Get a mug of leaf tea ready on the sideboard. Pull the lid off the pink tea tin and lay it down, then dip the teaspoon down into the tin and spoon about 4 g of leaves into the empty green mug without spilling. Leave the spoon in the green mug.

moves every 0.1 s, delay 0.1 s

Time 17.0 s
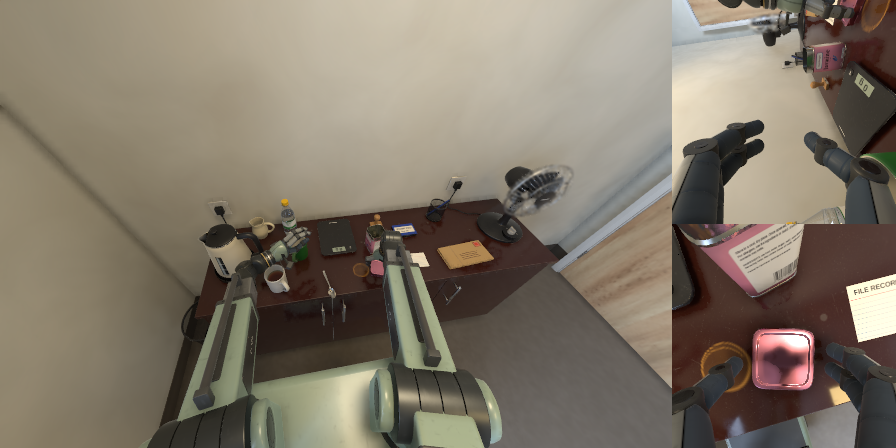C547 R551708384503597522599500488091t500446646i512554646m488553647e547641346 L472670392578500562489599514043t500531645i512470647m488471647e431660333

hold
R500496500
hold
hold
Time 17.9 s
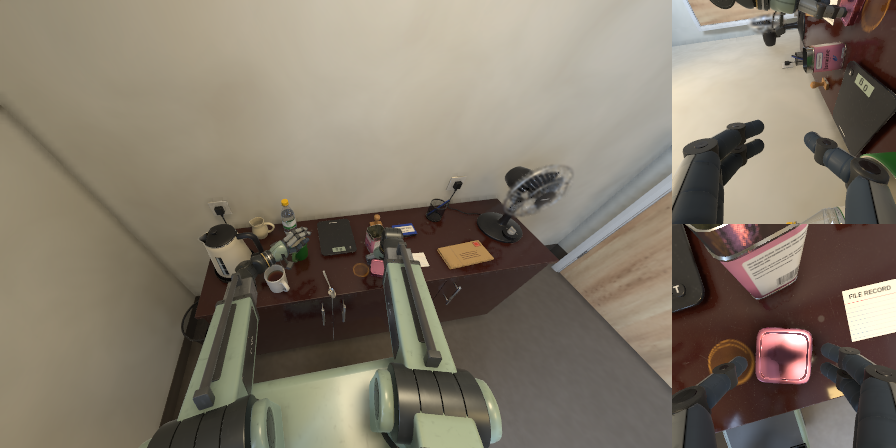C547 R550706384503597522600499494072t500455646i512543646m488544647e546640346 L472670392578500562489599514043t500531645i512470647m488471647e431660333

R482498494496467495500i500488500m500488500
R478499493496460494500t500504500i500490500m500490500
R476498492496457493500t500511500i500495500m500495500
R476499492496455493500t500503500
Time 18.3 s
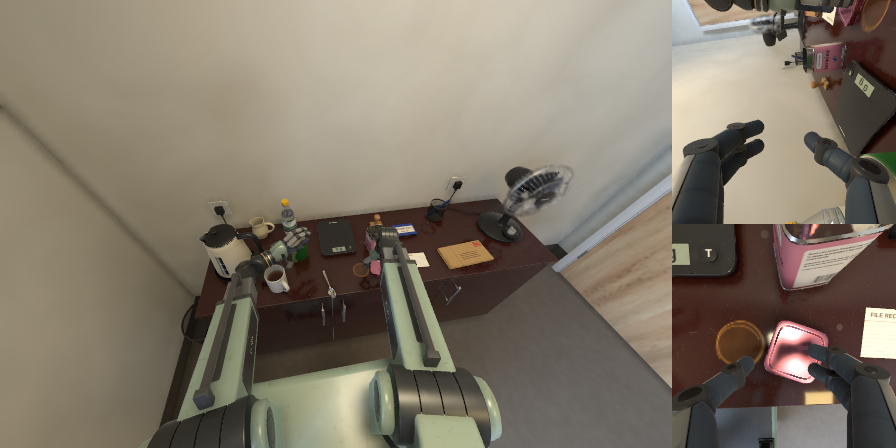C547 R544706382501598519595493530055t500460646i512531646m488532647e542639346 L472670392578500562489599514043t500531645i512470647m488471647e431660333

R476498492496455494500t500512498i500491498m500491498
R476499492495455494500t500503500i500499500m500498500
R475498493496455495500t500513497i500492498m500491498
R475498493496455495500t500500501i500503501m500503501
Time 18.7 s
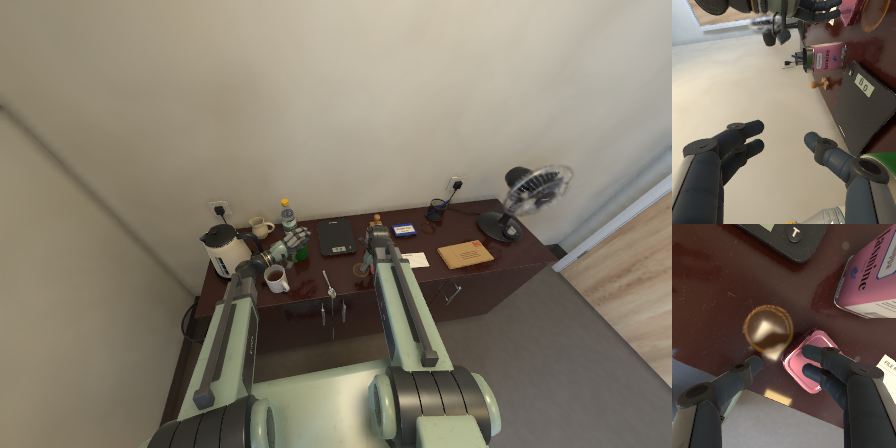C547 R536705379500599514568490573041t500469645i512527646m488527646e536639347 L472670392578500562489599514043t500531645i512470647m488471647e431660333

R476498492496455496500
R476498492496455496500
R476499492496455496500
R475499493496455497500
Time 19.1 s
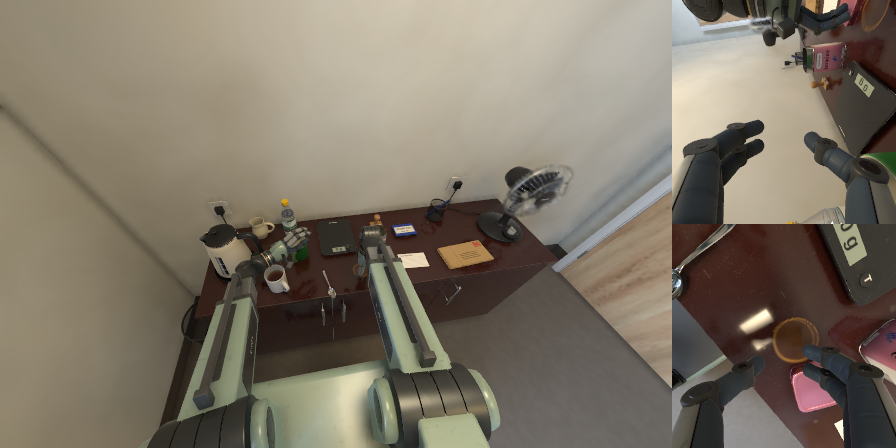C547 R528705377499600509524491597042t500470646i512529646m488529647e530638347 L472670392578500562489599514043t500531645i512470647m488471647e431660333

R476499492496454497500
R476498492496454498500
R476498492496454498500
R475498493496455498500
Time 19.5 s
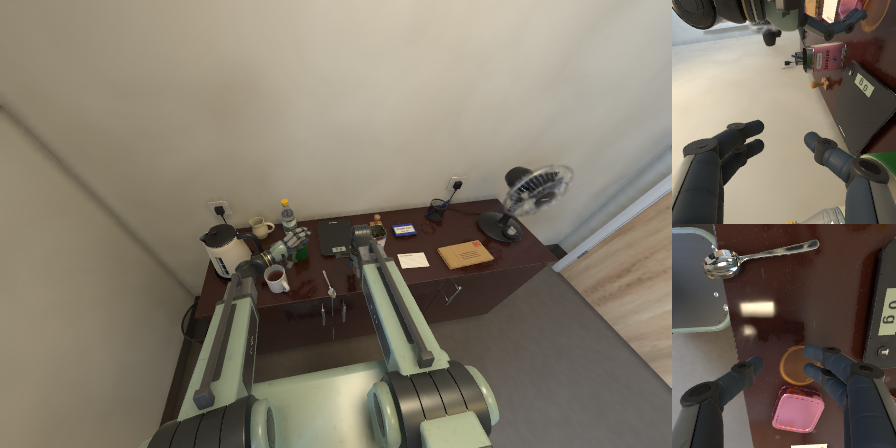C547 R520705374499600504472496596043t500469646i512529647m488529647e524638348 L472670392578500562489599514043t500531645i512470647m488471647e431660333

R475499493496455499500
R475499492496455499500
R476499492496455500500
R476498492496454500500
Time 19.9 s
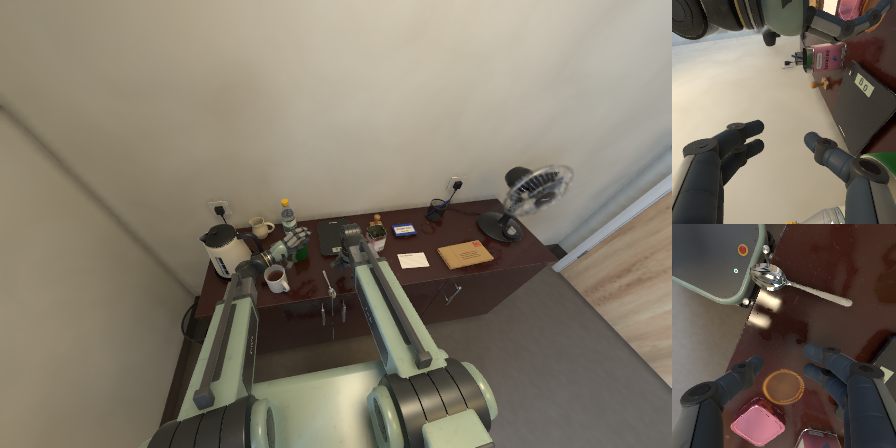C547 R512705372500600499429500571043t500469646i512529647m488529647e517638348 L472670392578500562489599514043t500531645i512470647m488471647e431660333

R476498492496454500500
R476499492495454500500
R475499492495455501500
R476499493495456501500
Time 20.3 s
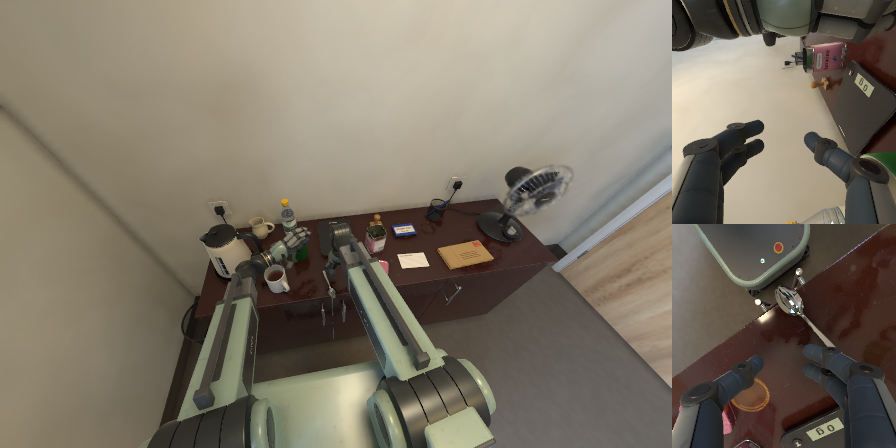C547 R504704369502600495404503526043t500469646i512529647m488529647e510638349 L472670392578500562489599514043t500531645i512470647m488471647e431660333

R477499493495459502500
R480499494496463502500 L500499500
R485499495497471502500
R490499497498480501500
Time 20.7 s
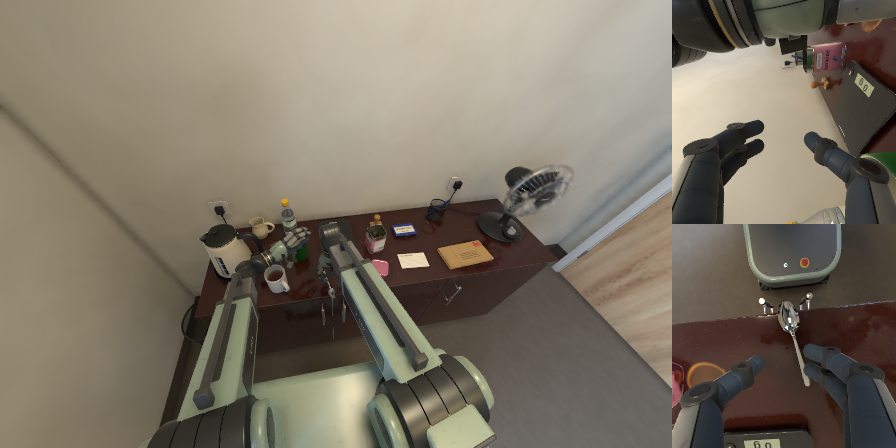C547 R497704367503600491402501481043t500469646i512529647m488529647e503638350 L472670392578500562489599514043t500531645i512470647m488471647e431660333

R494499498499489501500
R497499499499495500500
hold
hold
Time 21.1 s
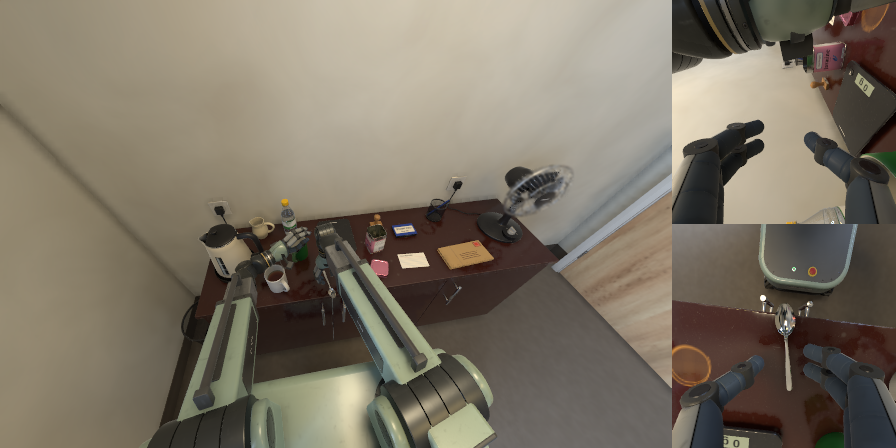C547 R495704367504599490405500468043t500469646i512529647m488529647e502638350 L472670392578500562489599514043t500531645i512470647m488471647e431659333

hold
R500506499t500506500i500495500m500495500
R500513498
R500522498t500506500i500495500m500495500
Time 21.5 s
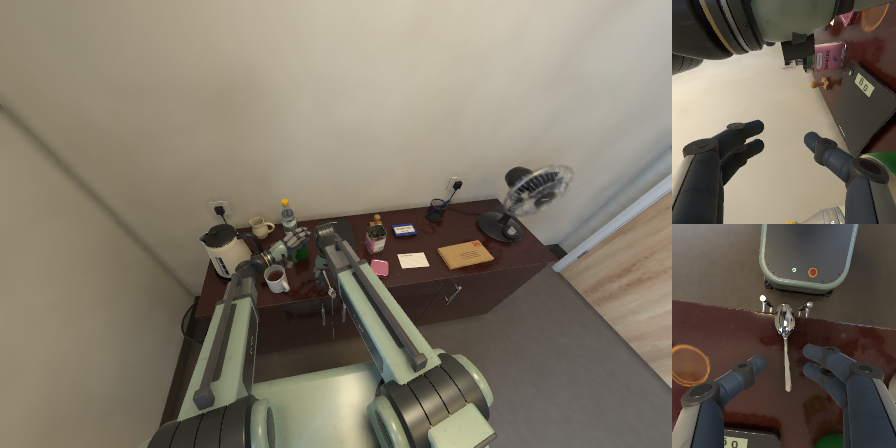C547 R495706366504599489405500468036t500473646i512526647m488526647e502639350 L472670392578500562489599514043t500531645i512470647m488471647e431660333

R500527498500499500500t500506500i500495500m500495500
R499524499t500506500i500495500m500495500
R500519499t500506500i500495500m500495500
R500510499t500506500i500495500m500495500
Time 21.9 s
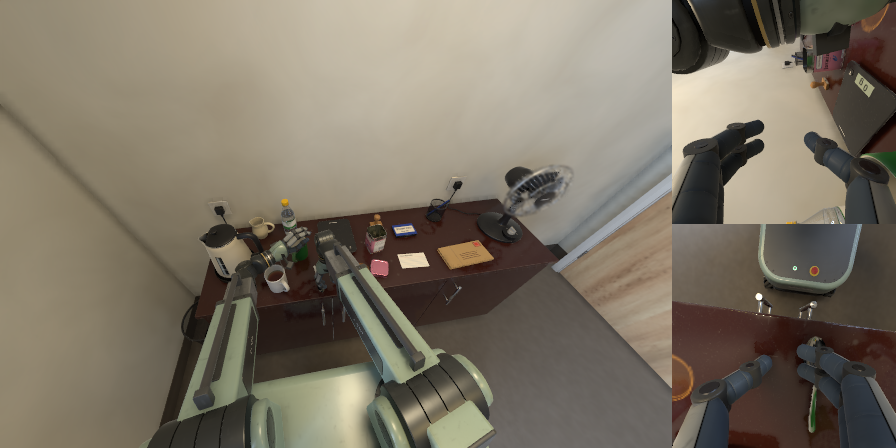C547 R495714366504599489406500467024t500480646i512521647m488521647e501646350 L472670392578500562489599514043t500531645i512470647m488471647e431659333

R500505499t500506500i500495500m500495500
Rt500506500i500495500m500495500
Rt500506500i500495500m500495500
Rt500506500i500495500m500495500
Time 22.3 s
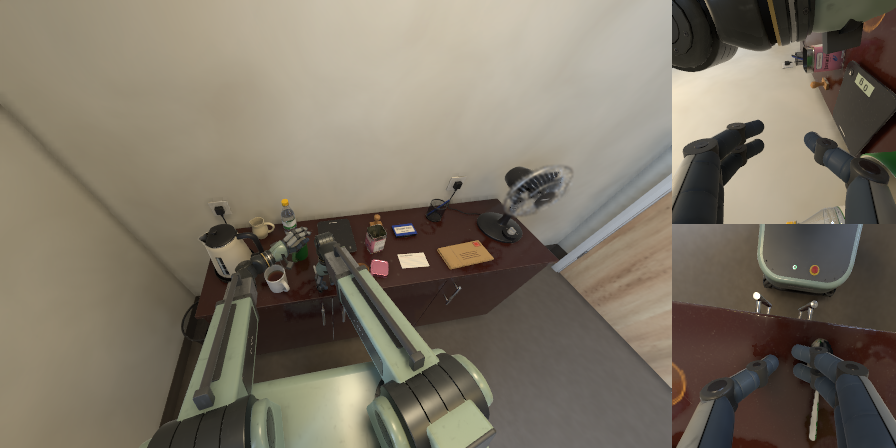C547 R494715366504599490406500467012t500487646i512515647m488516647e501647350 L472670392578500562490599514043t500531645i512470647m488471647e431660333

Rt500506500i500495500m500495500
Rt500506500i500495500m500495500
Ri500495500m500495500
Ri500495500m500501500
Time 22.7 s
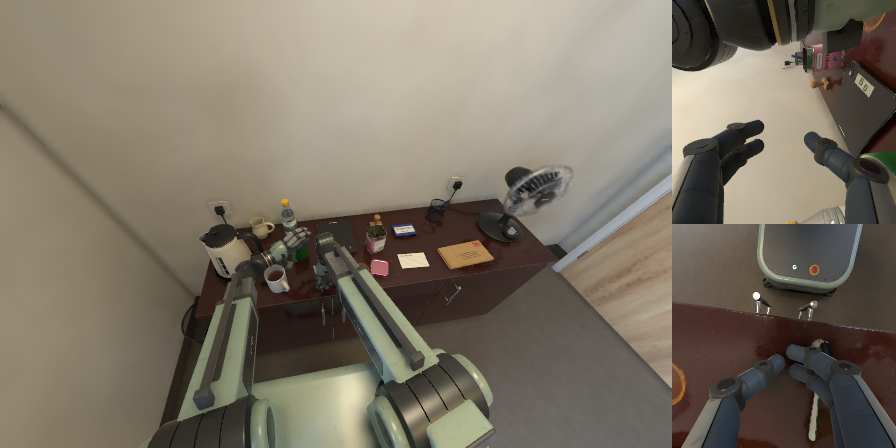C547 R494715366504599490406500467000t500494646i512510647m488512646e501647350 L472670392578500562490599514043t500531645i512470647m488471647e431660333

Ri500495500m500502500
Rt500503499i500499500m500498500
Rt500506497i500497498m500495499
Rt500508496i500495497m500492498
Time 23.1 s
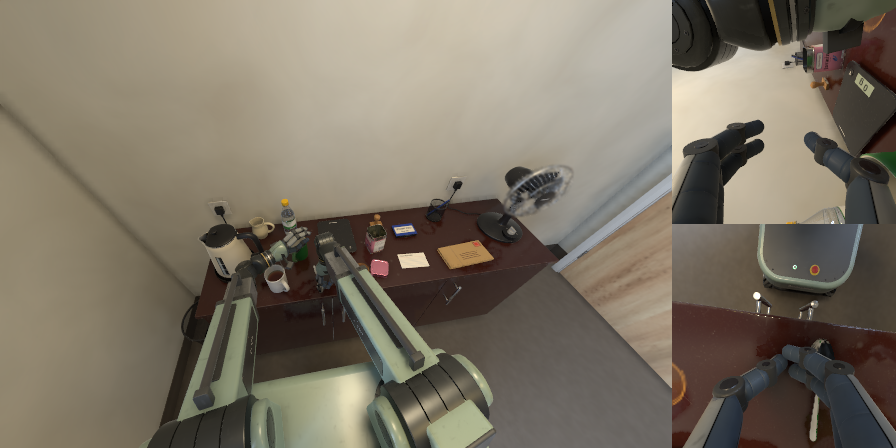C547 R494715366504599490406500467000t500496645i512507647m488511646e501647350 L472670392578500562490599514043t500531645i512470647m488471647e431659333

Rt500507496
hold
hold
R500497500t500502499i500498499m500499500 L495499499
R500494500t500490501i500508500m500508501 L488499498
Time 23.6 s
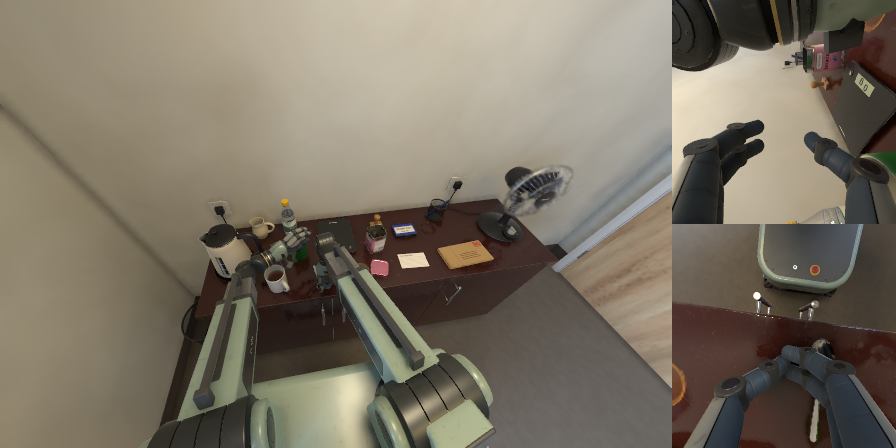C547 R495715366504599489406500467000t500498644i512506646m488508645e501647350 L472670392578500562490599514043t500531645i512470647m488471647e430659333

R500488501t500476502i500519501m500518502 L476499496
R498483501500501500500t500473501i500523501m500521501 L467500495
R494482503 L460500494
R489483505500502500500t500490500 L459500494
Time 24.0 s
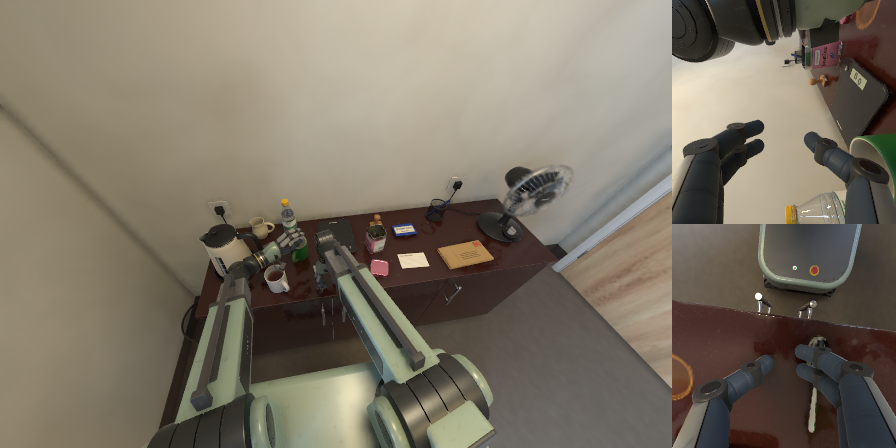C547 R494711366504599489405500468036t500473645i512526647m488526647e501643350 L463670391578500562489599514043t500531645i512470647m488471647e423660332

R483485508500503500500t500496500 L465499494
R479487510500503500500i500501500 L474499496
R477488511500504500500 L485499497
R478490511500504500500
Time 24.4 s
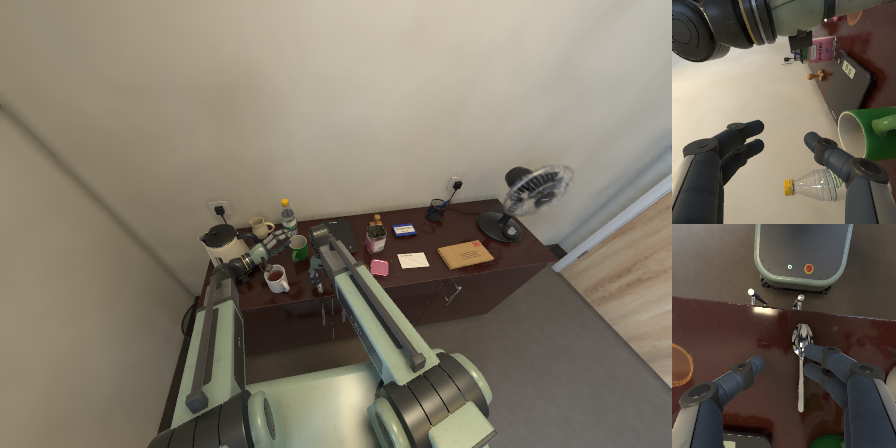C547 R488706369504599490404500471043t500470645i512530647m488529646e496640353 L453670390578500562490599514043t500531645i512470647m488471647e415660331

R482492509
R487494507
R493496504500501501500
hold
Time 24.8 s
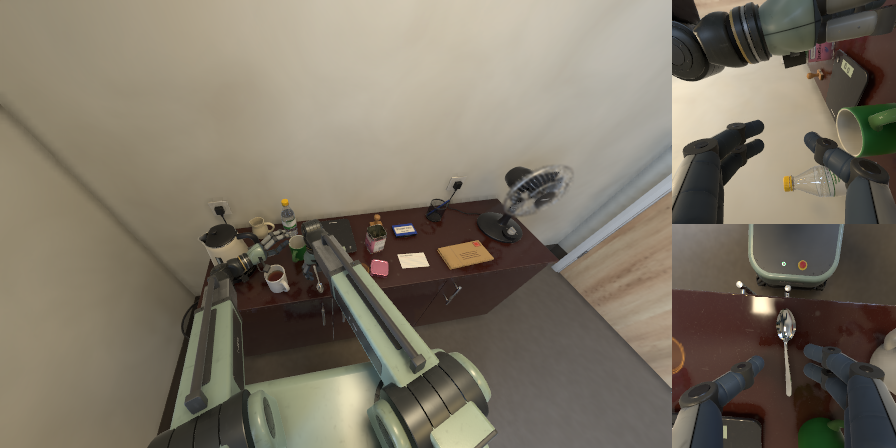C547 R483704372503599489404500473043t500469645i512530647m488529646e492639356 L453670389578500562489599514043t500531645i512470647m488471647e415660331

R499499500
hold
R500499500
hold
R500502500t500505500i500495500m500495500
R500506500
R500513501t500505500i500495500
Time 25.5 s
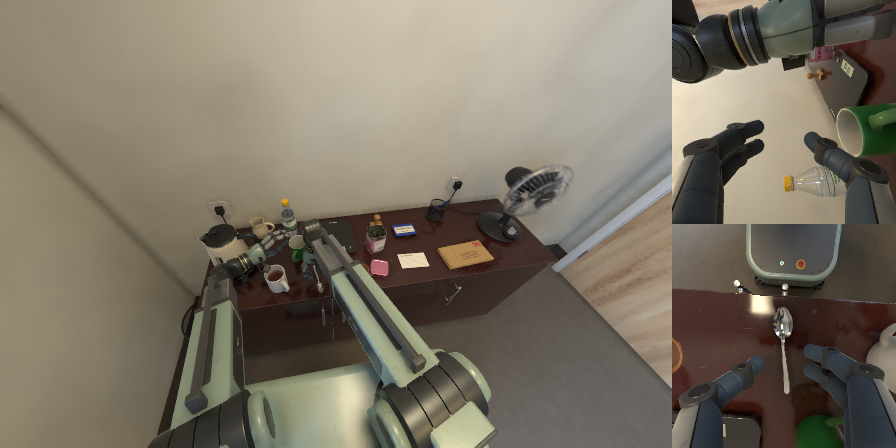C547 R483704372503599489403500474039t500472645i512528647m488528646e492639356 L453670389578500562490599514043t500531645i512470647m488471647e415660331

R501519501t500505500i500495500m500495500
R501522501t500505500i500495500m500495500
R501522500t500505500i500495500
R500518500t500505500i500495500m500495500
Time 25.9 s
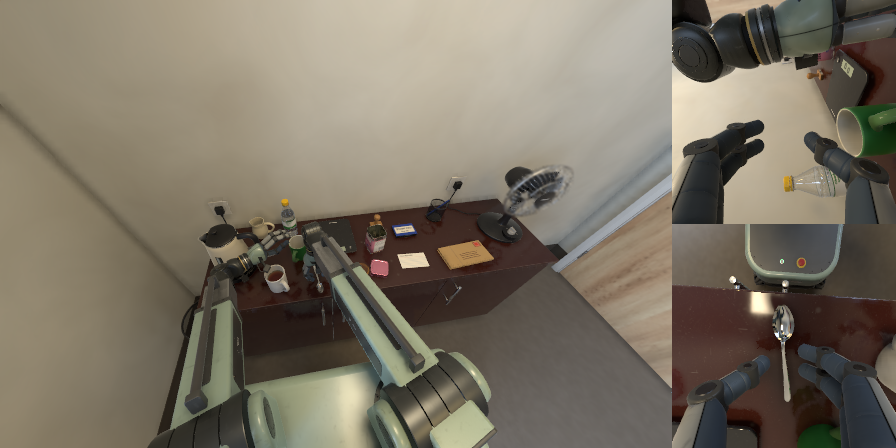C547 R483711372503599489403500474027t500478645i512522647m488522646e492644357 L453670389578500562489599514043t500531645i512470647m488471647e415660331

R500514500t500505500i500495500m500496500
R500509500t500505500i500495500m500496500
Rt500505500i500495500m500495500
Rt500505500i500495500
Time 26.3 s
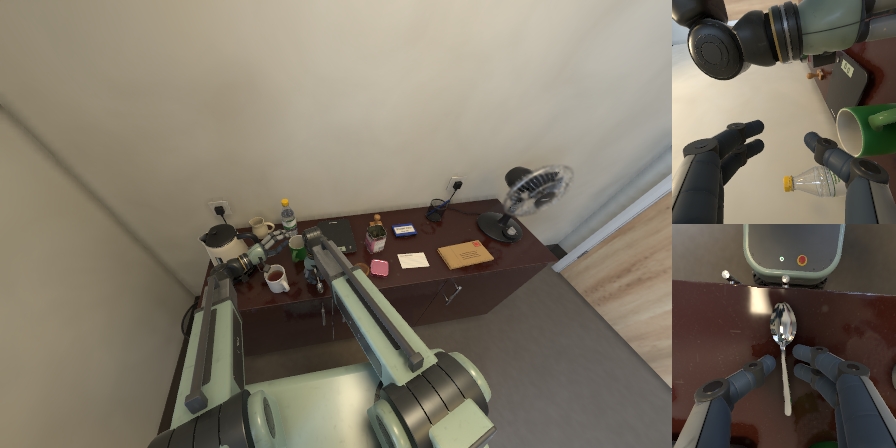C547 R483715372502599489404500474016t500484645i512516647m488518646e492647357 L453670389578500562489599514043t500531645i512470647m488471647e415660331

R501502500500500499500t500505500i500495500
Rt500505500i500494500m500496500 L500500501
Rt500505500i500494500m500496500
Rt500505500i500494499
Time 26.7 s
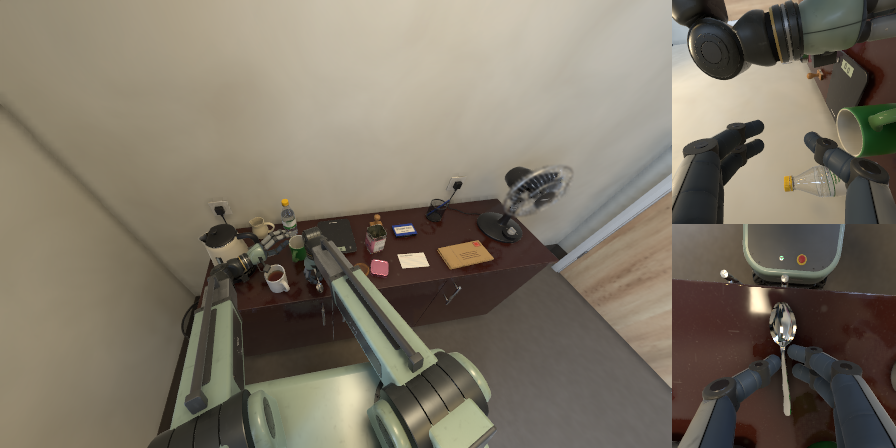C547 R482715372503599490404500474007t500489645i512511647m488516646e491647357 L453670390578500562490599514043t500531645i512470647m488471647e415660331

Rt500505500i500497499m500501500
Rt500502499m500499500
Rt500505497i500495498m500496499
Rt500507496i500492497m500492498
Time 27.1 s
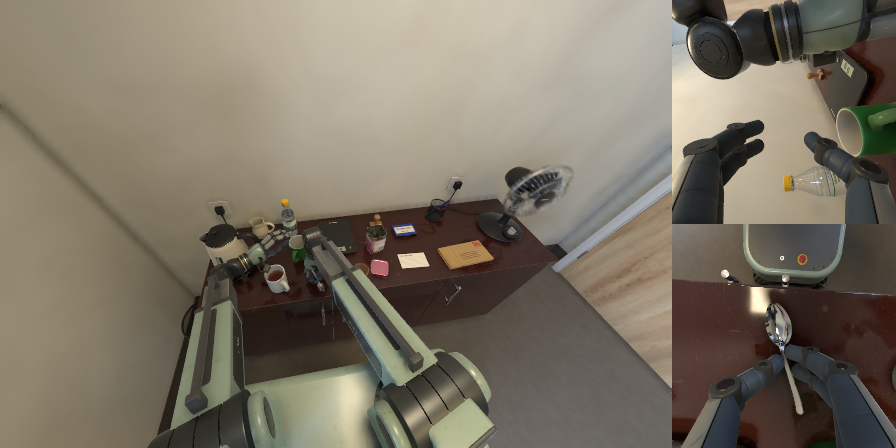C547 R483715372503599490404500474004t500492646i512509647m488516646e491647357 L453670390578500562490599514043t500531645i512470647m488471647e415660331

Rm500493498
Ri500492497
hold
hold
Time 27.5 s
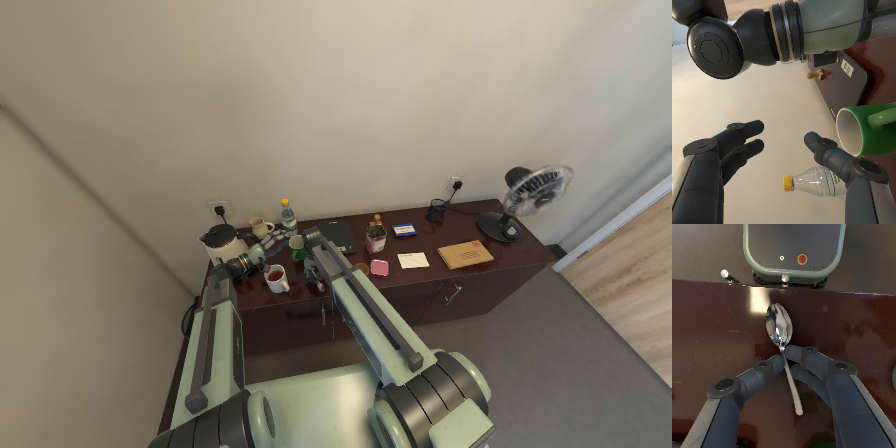C547 R483715372503599490404500474002t500492645i512508647m488514645e491647357 L453670390578500562490599514043t500531645i512470647m488471647e415660331

R501500500
R501498500
R501493500
R502486501500502500500
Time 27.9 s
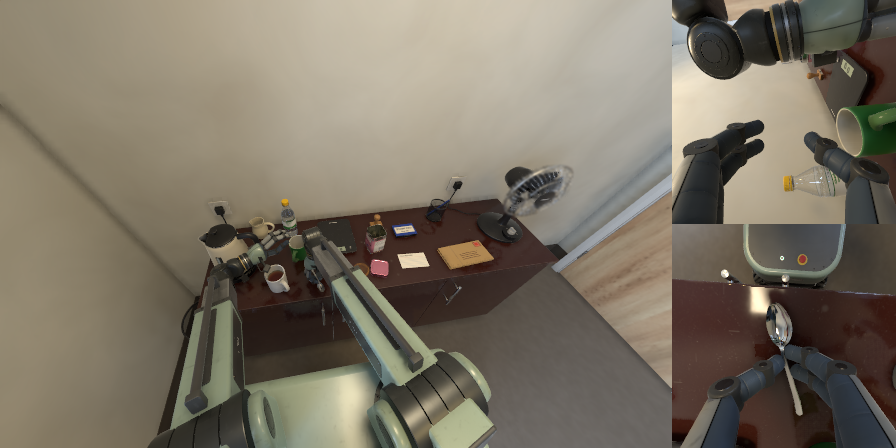C547 R483715372503599489404500474001t500492645i512508647m488514645e491647357 L453670390578500562490599514043t500531645i512470647m488471647e415660331

R503480503500506500500
R505476506500512501500
R509476509499521501500
R513477512499529501500
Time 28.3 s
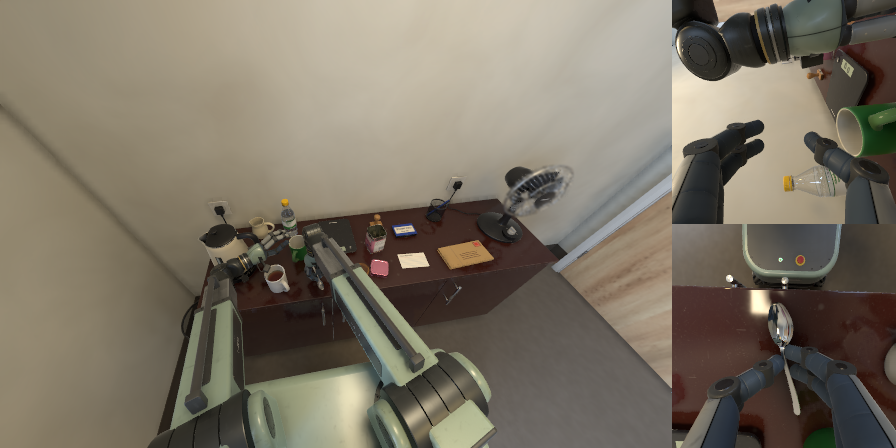C547 R484709373502599489402500481001t500492645i512508647m488513645e494642358 L453670390578500562490599514043t500531645i512470647m488471647e415660331

R515479515499536502500
R517480517499540502500
R518481518499542502500
R519481518499543502500
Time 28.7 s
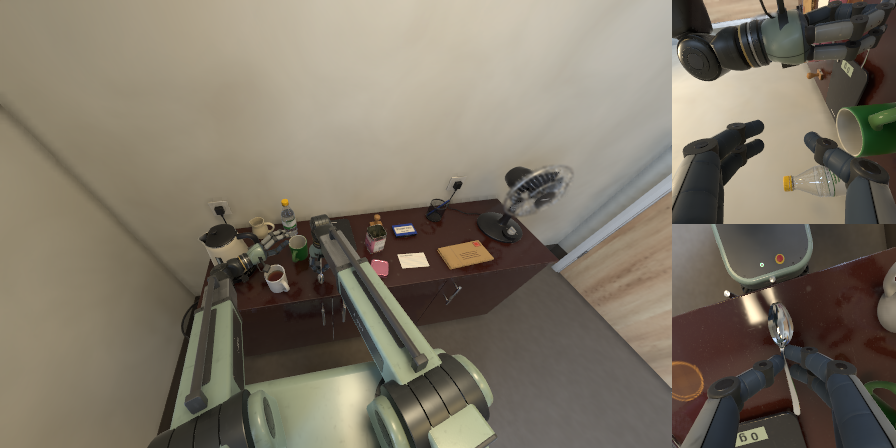C547 R488702378495599489402498521001t500492645i512508647m488513645e501636362 L453670390578500562490599514043t500531645i512470647m488471647e414660331

R518481518499543502500
R518481518499543502500
R518482518499543502500
R518481518499543502500 L501499500
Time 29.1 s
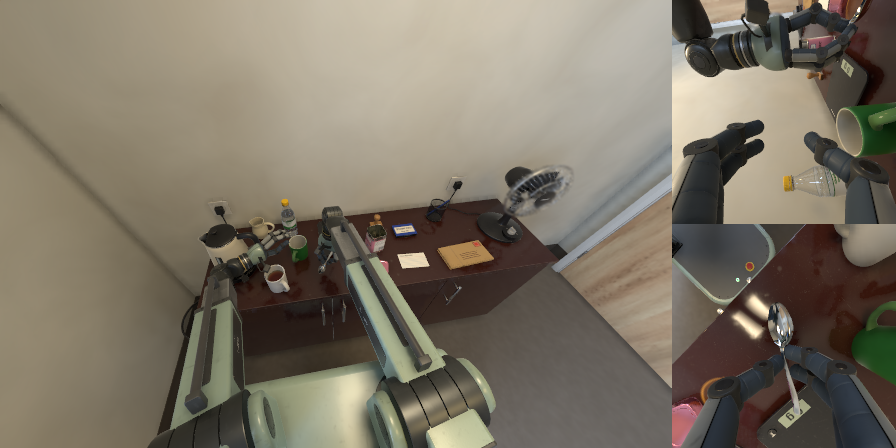C547 R494696383488599492423496564001t500492645i512508647m488513645e509632365 L453670390578500562490599514043t500531645i512470647m488471647e414660331

R518481518499543502500 L506500499
R518481518499543502500 L513501499
R517482518499543502500 L526504499
R518482518499543502500 L538506499
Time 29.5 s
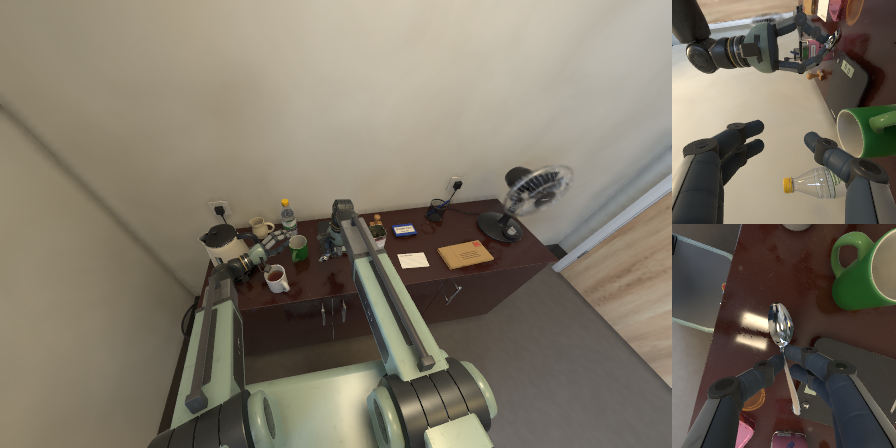C547 R500690390483599497462496592001t500492645i512508647m488513645e516627367 L455671389578500562490599514043t500531645i512470647m488471647e417660331

R517482517499543502500 L551508498
R518481517500543502500 L560509497
R517481517500543502500 L565510497
R517481517499543502500 L567511497
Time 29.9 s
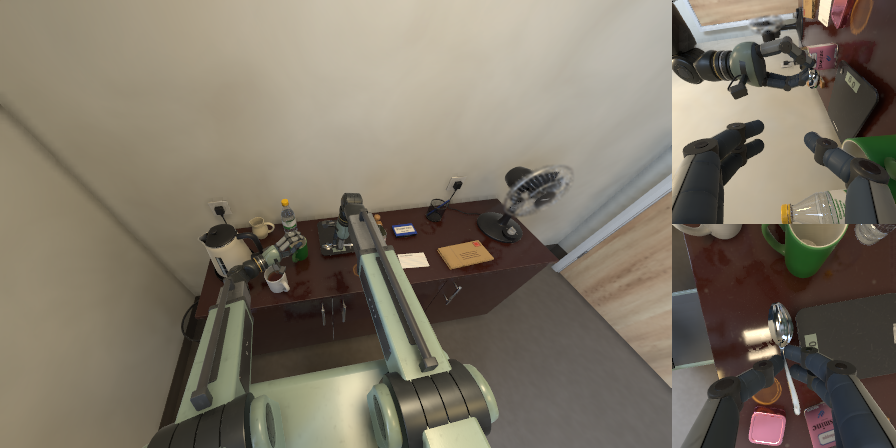C547 R505685395482598505510496599001t500492645i512508647m488513645e521623367 L471673389578500562490599514043t500531645i512470647m488471647e432662329

R517481518499543502500 L567510497
R517481518499542502500 L567511497
R515483516499539502500 L566510497
R514485514500535502500 L564510498
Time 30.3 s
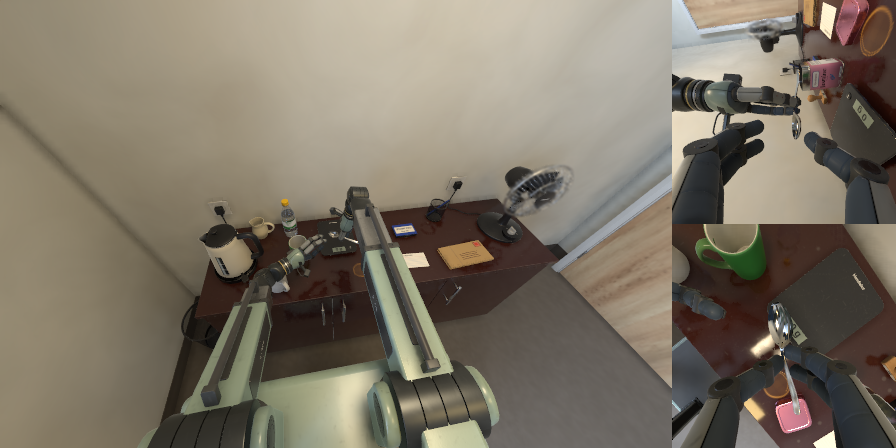C547 R511679401484598513554498584001t500492645i512508647m488513645e524618369 L493677387578500562490599514043t500531645i512470647m488471647e449665328

R511488511500527501500 L557508500
R507492508500519501500 L548506503
R503495505500511500500 L534504504
R501497502500505500500i500493497m500496500 L522502505
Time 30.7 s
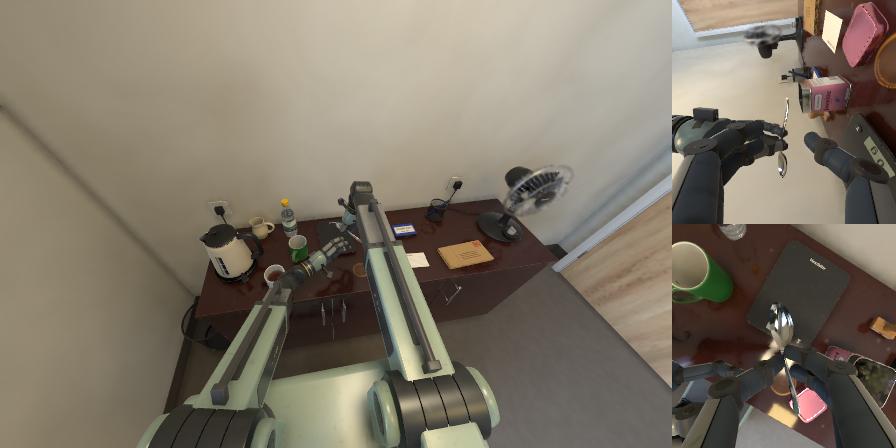C547 R515675405487598517577500564001t500492645i512508647m488513645e526616370 L511680387578500562490599514043t500531645i512470647m488471647e462667328

L512500503
L505499502
hold
hold
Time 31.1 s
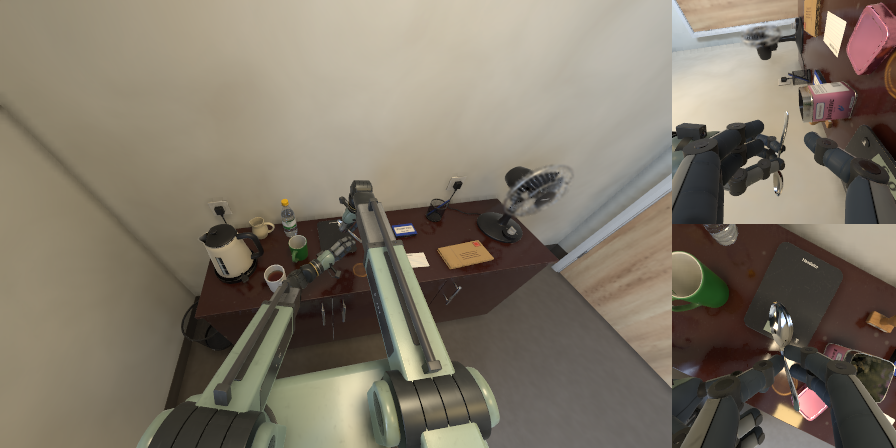C547 R515675405487598517578499562001t500492645i512507647m488513646e525615370 L515680388578500562489599514043t500531645i512470647m488471647e465667329

hold
R501499501497500502500 L500500500
R501499501494500505500 L501500501500500501500
R503499503489499509500 L503500502501499501500
R503499504485499513500 L505500504501498501500
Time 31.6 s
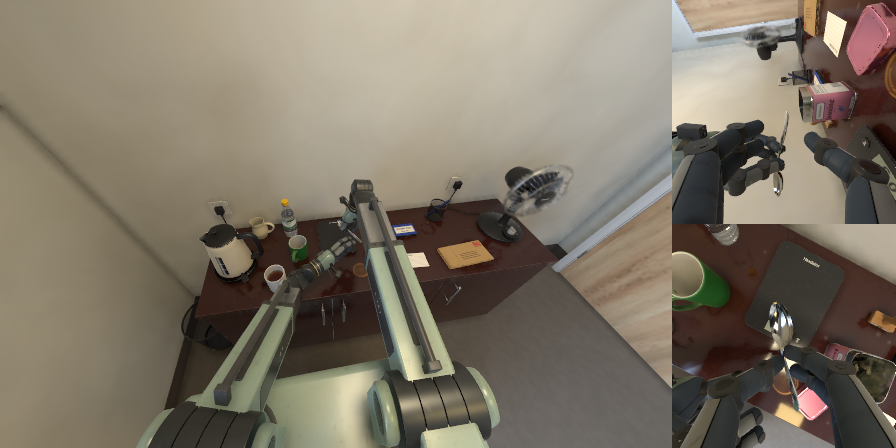C547 R515675405484598514578504562001t500492645i512507647m488513646e528615373 L516681389578500562489598514043t500531645i512470647m488471647e465667329

R504500505482498516500 L506500504501498501500
R504500506481498517500 L506500505501497501500
R505500505480498517500 L505500505501497501500
R505500505481498516500 L505500504
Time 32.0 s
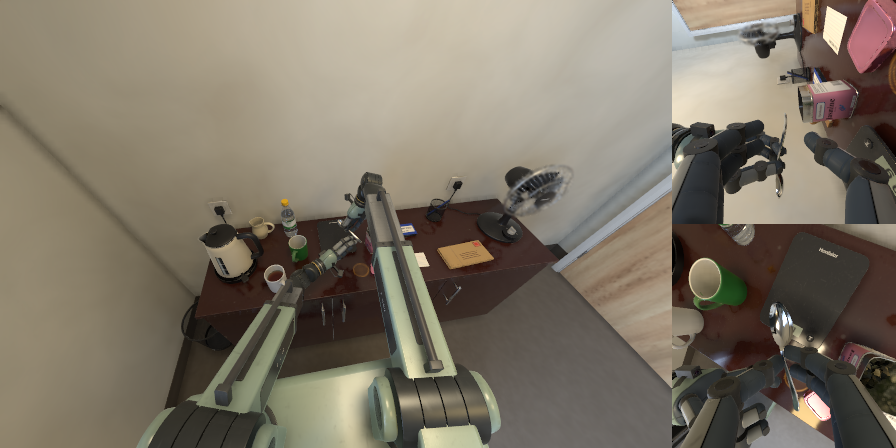C547 R516675406467594495574529560001t500492645i512507647m488513646e537618386 L517681390577500564488598514043t500531645i512470647m488471647e467668330

R503499504484498514500 L504499503501498501500
R503499503488499510500 L503499502
R501499502493499506500 L502499501
Rt500507498m500495498
